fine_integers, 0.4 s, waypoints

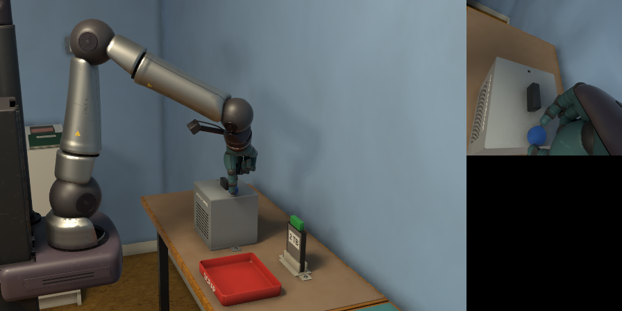R 447 -4 1009, 0 0 -100, 46 89 0, 18, tips 16 24 124, 15 69 125, 7 44 65, -10 42 57, -22 41 52. Camera -39 -1246 1493, 35 89 -29, 93 -36 1
44684,-389,100859,-7434,-30495,60,1752,1606,2426,12444,1525,6921,12498,664,4436,6506,-998,4194,5749,-2196,4093,5247

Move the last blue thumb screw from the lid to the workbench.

44562,-398,100909,-18375,-25490,-66,1838,1521,2343,12446,1528,6931,12496,665,4417,7053,-995,4063,6539,-2096,3993,5847
